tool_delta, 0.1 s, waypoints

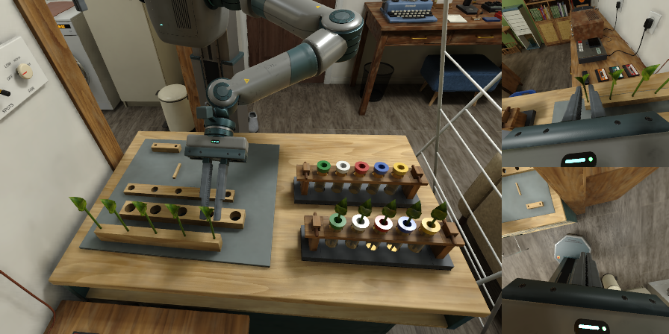R -532 226 945, 0 100 0, -90 0 43, 2. L -108 477 338, -11 58 -80, -99 -2 13, 17. Base. Camera 1485, -4 71 70, 100 5 0

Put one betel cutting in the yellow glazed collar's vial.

R500500500500500500504 L500500500500499499494 B500500500
